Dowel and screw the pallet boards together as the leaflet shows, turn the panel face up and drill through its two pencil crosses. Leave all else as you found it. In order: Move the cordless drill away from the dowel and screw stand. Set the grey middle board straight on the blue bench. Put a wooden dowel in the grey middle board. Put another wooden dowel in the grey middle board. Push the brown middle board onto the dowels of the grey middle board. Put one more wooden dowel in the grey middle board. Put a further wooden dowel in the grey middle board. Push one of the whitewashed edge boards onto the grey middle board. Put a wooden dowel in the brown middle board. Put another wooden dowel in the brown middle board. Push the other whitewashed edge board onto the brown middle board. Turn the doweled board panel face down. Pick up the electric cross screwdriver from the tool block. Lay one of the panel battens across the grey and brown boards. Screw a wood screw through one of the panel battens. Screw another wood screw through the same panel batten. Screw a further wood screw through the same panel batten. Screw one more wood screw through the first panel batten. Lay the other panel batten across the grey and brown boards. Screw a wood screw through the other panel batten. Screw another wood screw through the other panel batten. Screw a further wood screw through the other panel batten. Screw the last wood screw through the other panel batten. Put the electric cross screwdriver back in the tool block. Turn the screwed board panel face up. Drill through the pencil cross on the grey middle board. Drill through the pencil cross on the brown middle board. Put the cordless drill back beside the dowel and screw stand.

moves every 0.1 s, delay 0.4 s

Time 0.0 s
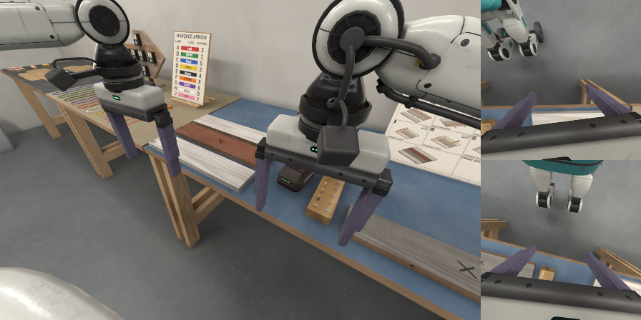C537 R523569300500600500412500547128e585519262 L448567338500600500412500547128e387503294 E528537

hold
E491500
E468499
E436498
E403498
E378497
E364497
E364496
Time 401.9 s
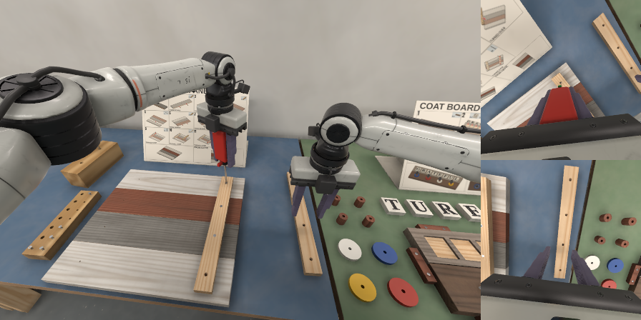C540 R542607325500600501599500489054e606542286 L486594363500600501582500442042e443525302 E500540

L500519501
hold
hold
L500519501
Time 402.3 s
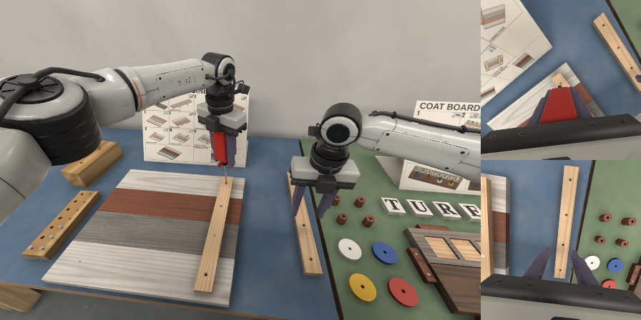C540 R542607325500600501599500489054e606542286 L486595363500600501582500442042e443525302 E500540

hold
L500519501
L500519501
hold
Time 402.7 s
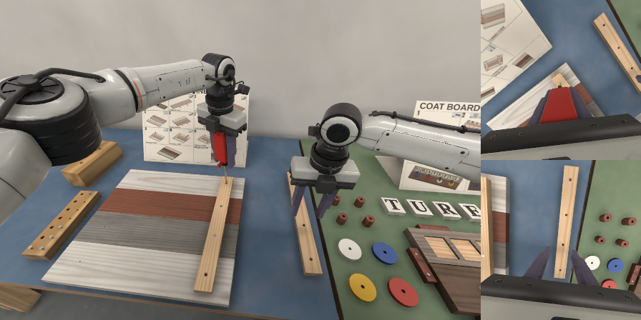C540 R542607325500600501599500489054e606542286 L486595363500600501582500442042e443525302 E500540

L500519501
hold
hold
L501512500
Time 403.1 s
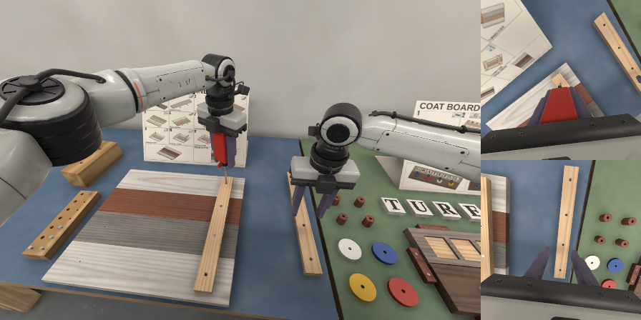C540 R542607325500600501599500489054e606542286 L486595363500600501582500443042e443526302 E500540

L500505500
L494494500
L486483499
L468480498500501501500
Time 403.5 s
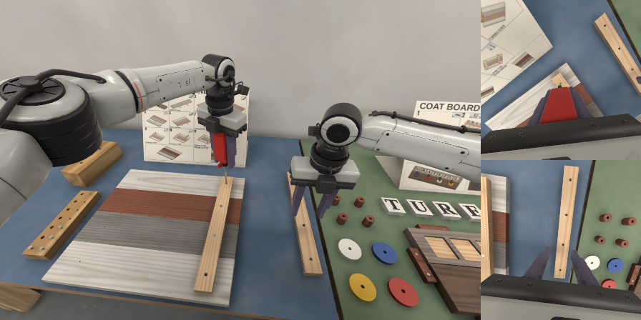C540 R542607325500600501599500489054e606542286 L486595363500600501583500444042e443526302 E500540

L456484496
L448491496
L447495495499501500500
L447496495
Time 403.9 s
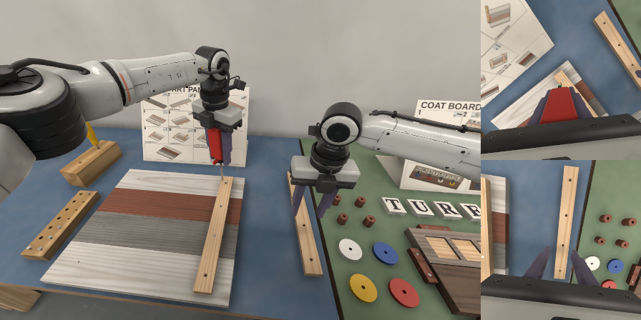C540 R542607325500600500599500489054e606542285 L482591362500600501581500441042e439523300 E500540

L447497495
L447498495
L448498496
L448498496
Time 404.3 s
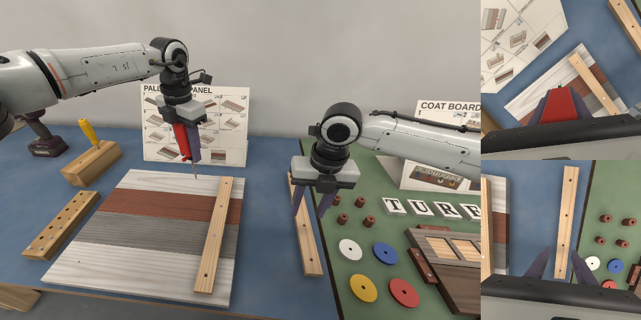C540 R542607325500600500599500489054e606542285 L459587360500600501580500440042e420519298 E500540

L448498495500501500500e473498484
L447498495
L447498496
L447498496500500501500
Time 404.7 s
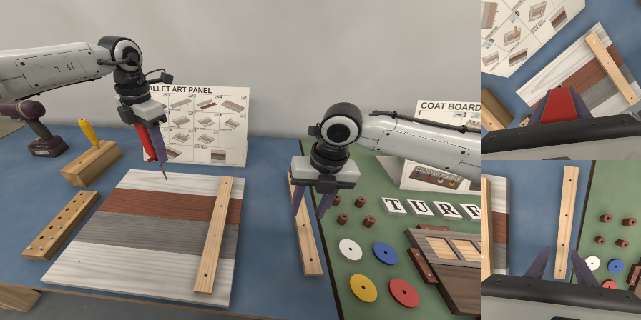C540 R542607325500600500599500489054e606542285 L436587358500600500580500440042e404519292 E500540

L448498496
L449499495
L451501495
L456504497
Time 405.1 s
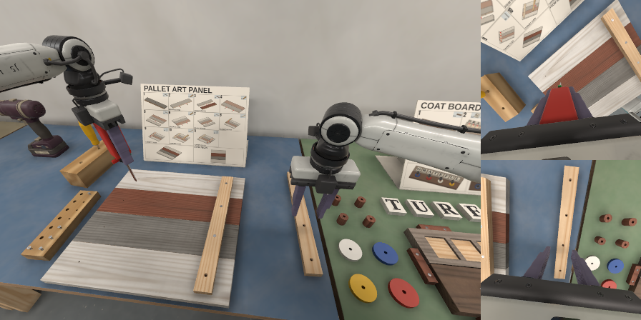C540 R542607325500600500599500489054e606542285 L412586356501600500579500439042e392519284 E500540

L462507497500501501500
L466509497
L470510498
L480510498
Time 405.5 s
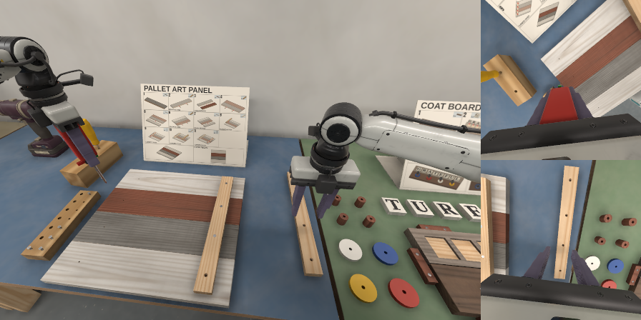C540 R542607325500600500599500489054e606542285 L390587354500600500579500439042e385522279 E500540

L490509499
hold
hold
hold
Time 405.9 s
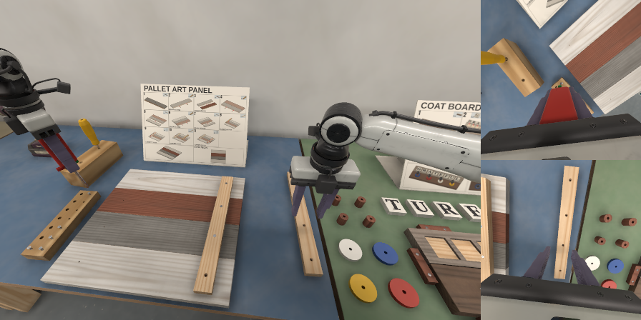C540 R542607325500600500599500489054e606542285 L377591353500600500579500438042e383525278 E500540

hold
hold
L505500497500498499500
L508501494499497499500
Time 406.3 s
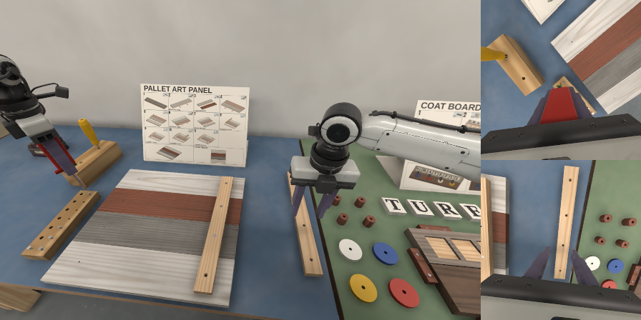C540 R542607325500600500599500489054e606542285 L374593353499600500579501438042e383526278 E500540

L506502496
L502504498500499500500
L500505499
L500505500
L500505500
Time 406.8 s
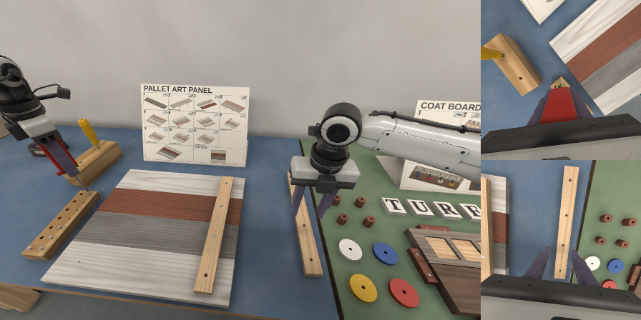C540 R542607325500600500599500489054e606542285 L376594352500600500580500440042e382526277 E500540

hold
hold
hold
hold
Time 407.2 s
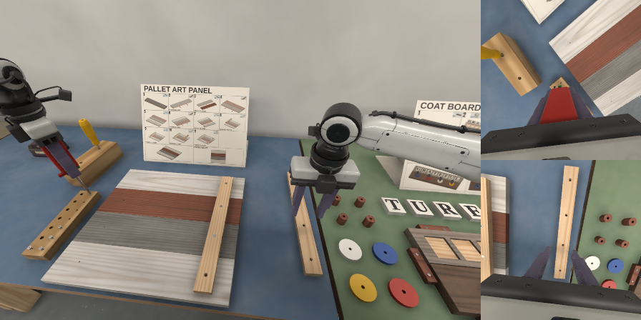C540 R542608325500600501599500489054e606542285 L376595352500600500581500441042e381526277 E500540

hold
hold
hold
L500496499
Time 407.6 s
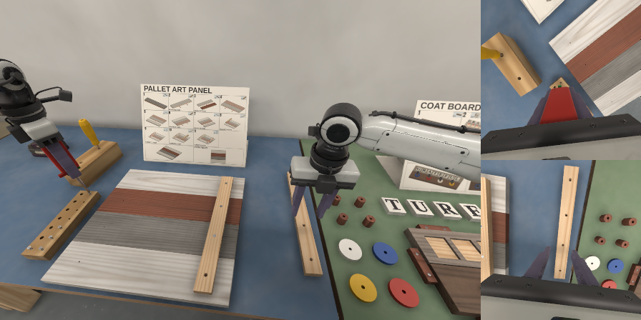C540 R542608325500600500599500489054e606542285 L376595352500600501581500441042e381526277 E500540

L500488499
L503477499e502487500
L508471497
L520473489
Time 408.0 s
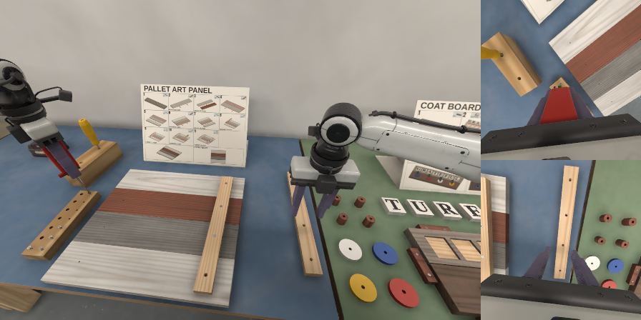C540 R542608325500600500599500489054e606542285 L376595352500600500581500441042e381526277 E500540

L531479481
L539485477
L542490475
L544495474
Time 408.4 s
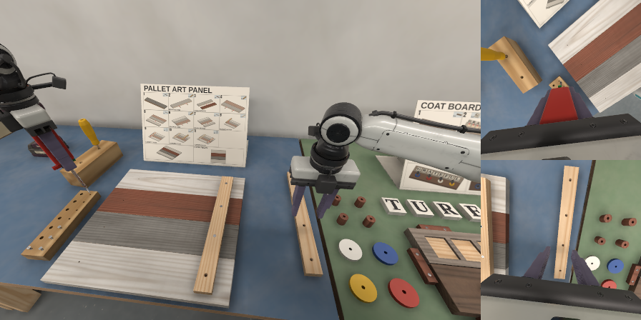C540 R542607325500600500599500489054e606542285 L378587351500600500581500441042e382522276 E500540

L545498474
L545499474
L545499474e500493497
L545499474
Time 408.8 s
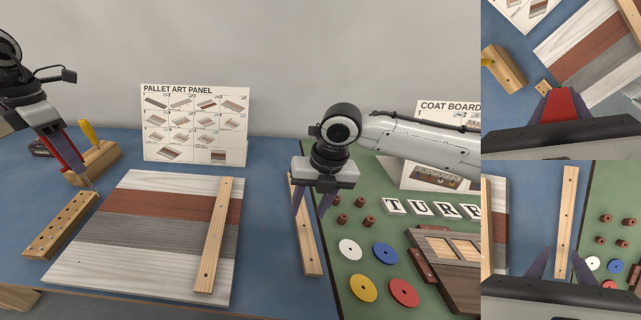C540 R542608325500600500599500489054e606542285 L396580340499600501581501441042e376519268 E500540

L545499474499500499500
L545499474
L545499474
L545499474
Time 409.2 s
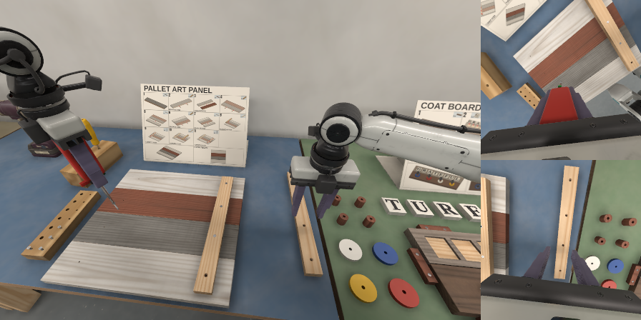C540 R542608325500600500599500489054e606542285 L416580328499600500581501441042e375518265 E500540

L545499474e514489513
L545499475e517486514
L545499475
L543500475
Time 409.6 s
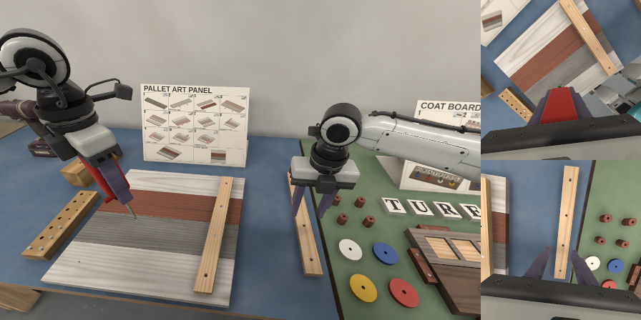C540 R542608325500600500599500489054e606542285 L435580317500600500581500441042e377515268 E500540

L541501476
L537503478
L534505481
L531506482
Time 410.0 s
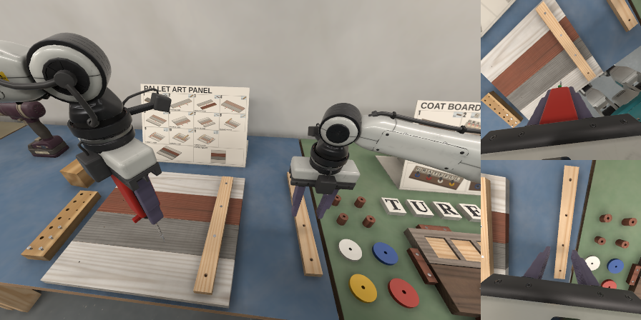C540 R542608325500600500599500489054e606542285 L455580305499600500581500441042e385510275 E500540

L527506484e523493511
L516503490
L505500497
hold
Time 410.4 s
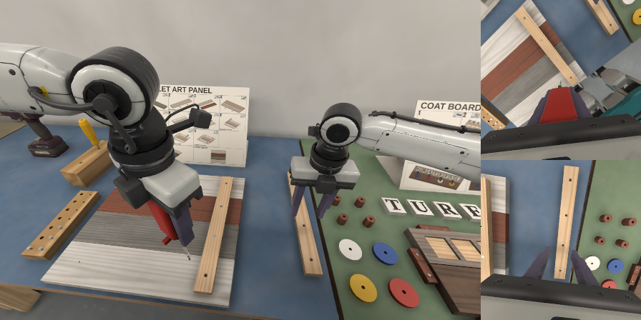C540 R542608325500600500599500489054e606542285 L471582296500600500581500441042e396506282 E500540

hold
hold
L504505498
L506511495501500500500
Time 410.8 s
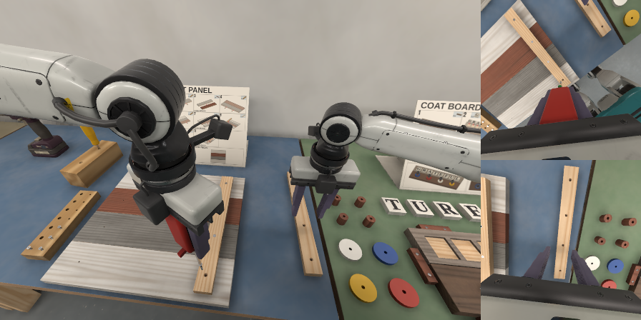C540 R542607325500600500599500489054e606542285 L477584292500600500581500441042e403504285 E500540

R500500500 L504513496
L502511499
L500511499
L499514499
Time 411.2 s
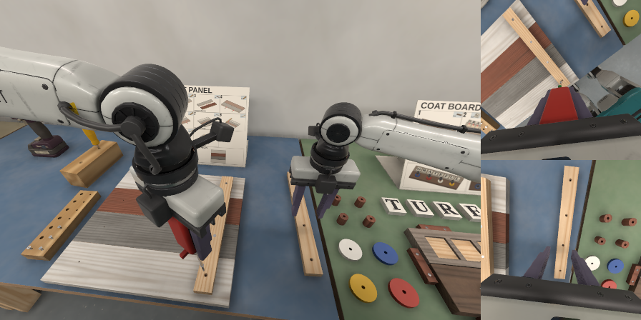C540 R542607325500600500599500489054e606542285 L478585292500600500581500441042e403505286 E500540

L500511500
L500504500
L499505501
L499504501
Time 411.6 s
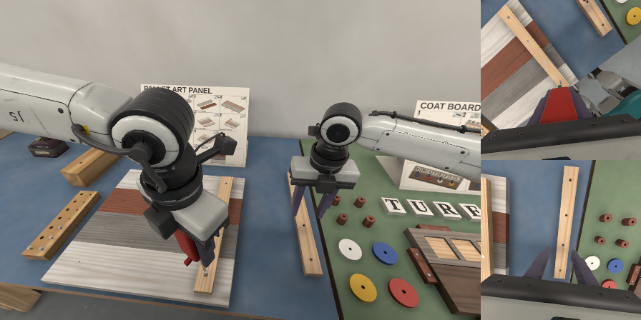C540 R542607325500600501599500489054e606542285 L478591291500600501581500441042e405506288 E500540

hold
hold
L500505500
hold
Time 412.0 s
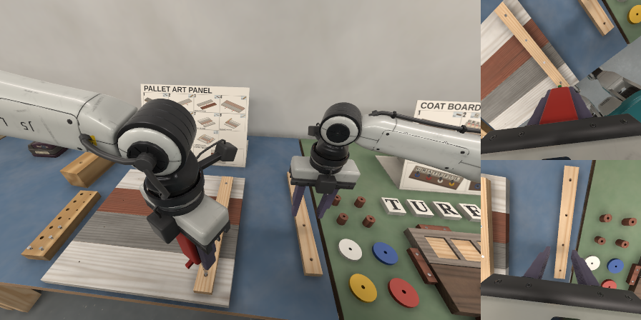C540 R542607325500600500599500489054e606542285 L479592291501600500581500441042e405508289 E500540

hold
hold
hold
hold
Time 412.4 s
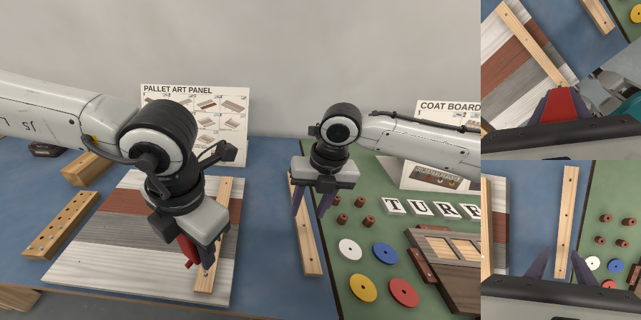C540 R542607325500600501599500489054e606542285 L478592291500600500581500441042e405507289 E500540

hold
hold
hold
hold
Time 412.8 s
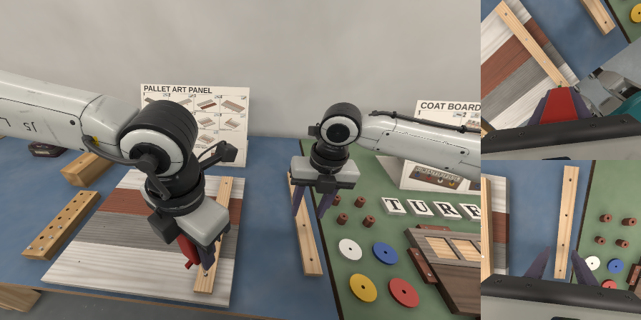C540 R542607325500600500599500489054e606542285 L478592291500600500581501441042e406508289 E500540

hold
hold
hold
L501505501
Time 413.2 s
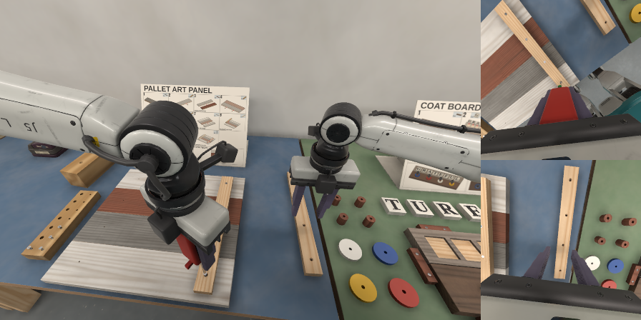C540 R542607325500600500599500489054e606542285 L478593291500600500581501441042e406508289 E500540

L501508501
L500510501
L500511501
hold
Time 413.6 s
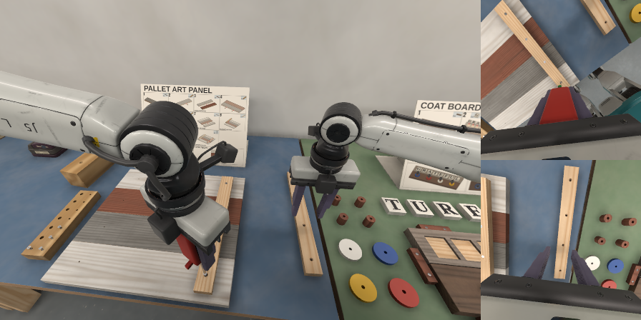C540 R542607325500600500599500489054e606542285 L478593291500600500581501441042e406508289 E500540

L500512501
hold
hold
L500512501
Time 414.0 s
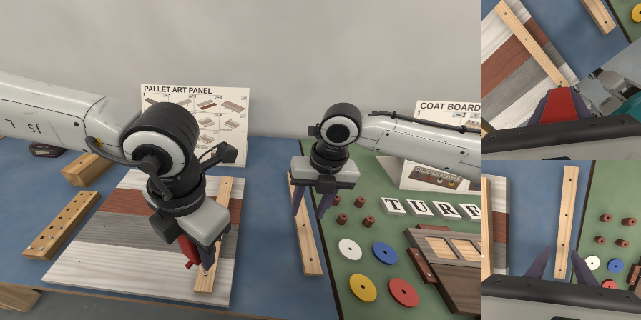C540 R542607325500600501599500489054e606542286 L478593292499600500581501442042e406508289 E500540

hold
L500512501
hold
L500512501
